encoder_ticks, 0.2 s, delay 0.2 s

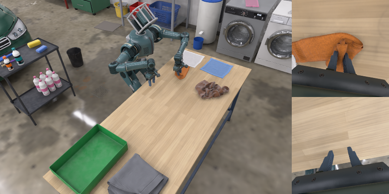R joints 121 73 -110 114 -78 95 -140, 387 -343 144, 1 0 -100, 0 -100 0, 42. L joints 92 13 -100 91 88 -90 65, 452 37 25, 4 18 -98, -21 -96 -19, 17. Torso joints 294. Base. Camera 1217 -1493 1350, -45 57 -69, 81 58 -4
3429,2881,794,3349,1160,3131,460,42,3100,2201,909,3079,3045,1021,2785,17,294,0,0,2048

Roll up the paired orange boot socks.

3429,2881,794,3349,1160,3131,460,42,3092,2226,926,3088,3054,1040,2780,9,294,0,0,2048
